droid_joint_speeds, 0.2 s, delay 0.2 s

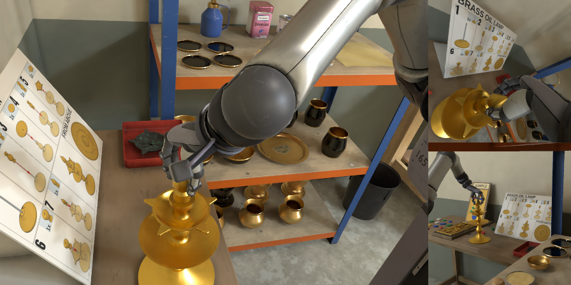R joints 137 -13 39 75 -57 -78 116, 534 39 245, 1 -1 -100, 54 -84 1, 29, tips 12 18 105, 20 59 105, 5 60 106, -9 37 47. Torso joints 769. Base. Camera 549 392 578, -12 -79 -60, -99 7 10

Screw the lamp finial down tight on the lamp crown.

[-0.02, 0.77, 0.13, 0.60, -0.70, 1.07, -1.46, 0.56, 0.000, 0.000, 0.000, 0.000, 0.000, 0.000, 0.000, 0.000, 0.000, 0.000, 0.000, 0.000, 0.001, 0.000, 0.000, 0.00]
